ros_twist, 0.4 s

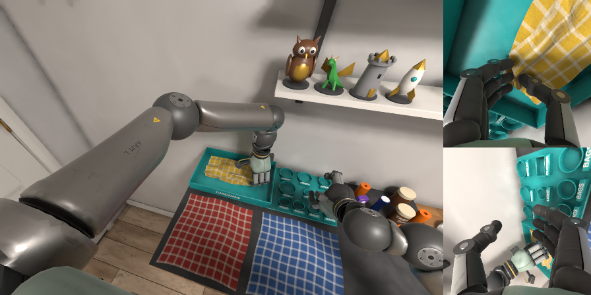R 559 -171 151, 82 8 -57, -58 12 -81, 49, tips 0 -34 145, 23 33 147, 0 33 147, -23 33 147. L 627 40 23, 1 0 -100, 85 52 1, 6, tips 0 11 140, 23 -14 144, 0 -13 144, -23 -13 144. Base. Camera 134 24 651, 69 22 -69, 31 -95 0

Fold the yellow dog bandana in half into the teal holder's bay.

right_twist: {linear: {x: 0.000, y: 0.000, z: 0.000}, angular: {x: 0.00, y: 0.00, z: 0.00}}
right_gripper: {position: 0.049}
right_thumb: {thumb_x: 0.000, thumb_y: 0.000, thumb_z: 0.000}
right_index: {index_x: 0.000, index_y: 0.000, index_z: 0.000}
right_middle: {middle_x: 0.000, middle_y: 0.000, middle_z: 0.000}
right_ring: {ring_x: 0.000, ring_y: 0.000, ring_z: 0.000}
left_twist: {linear: {x: 0.010, y: 0.007, z: 0.004}, angular: {x: 0.00, y: 0.00, z: 0.00}}
left_gripper: {position: 0.000}
left_thumb: {thumb_x: 0.000, thumb_y: -0.008, thumb_z: -0.002}
left_index: {index_x: 0.000, index_y: 0.012, index_z: 0.000}
left_middle: {middle_x: 0.000, middle_y: 0.010, middle_z: 0.000}
left_ring: {ring_x: 0.000, ring_y: 0.008, ring_z: 0.000}
cmd_vel: {linear: {x: 0.000, y: 0.000}, angular: {z: 0.000}}
